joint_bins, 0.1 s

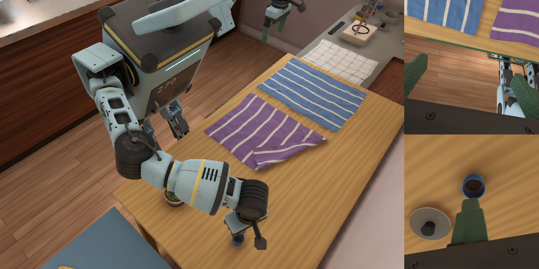R joints 117 27 -103 57 -81 83 -131, 643 -255 948, 0 -1 -100, -33 -94 1, 0. L joints 56 117 -8 131 125 -94 33, 268 405 1147, 0 0 -100, 0 -100 0, 110. Torso joints 440. Base. Camera 741 -546 1745, -42 47 -78, 73 68 1

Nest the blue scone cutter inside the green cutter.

125 128 128 127 127 125 127 0 128 128 128 128 128 128 128 255 128 128 128 128
